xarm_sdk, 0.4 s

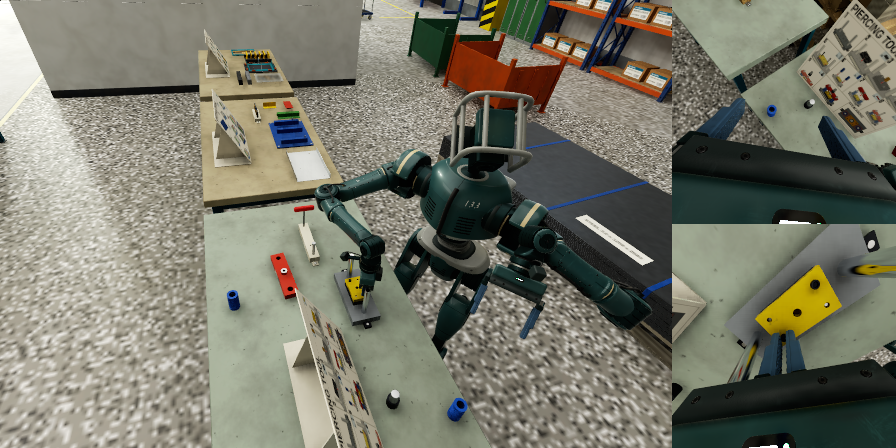R 414 -88 75, 0 1 -100, -82 -57 0, 8. L 442 303 343, 66 12 -75, 18 -98 0, 104. Base. Camera 1081 326 1024, -58 -49 -65, -69 73 6
right.set_servo_cartesian([413.7, -88.1, 74.6, -179.8, 0.3, -55.5])
right.set_gripper_position(59)
left.set_servo_cartesian([442.5, 302.8, 343.3, 179.7, -41.8, 10.5])
left.set_gripper_position(801)
base.move(0.0, 0.0, 0.0)

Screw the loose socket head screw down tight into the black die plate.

right.set_servo_cartesian([413.7, -87.9, 74.8, -179.7, 0.2, -77.1])
right.set_gripper_position(175)
left.set_servo_cartesian([442.5, 302.9, 343.2, 179.8, -41.8, 10.5])
base.move(-0.1, -0.1, 0.0)
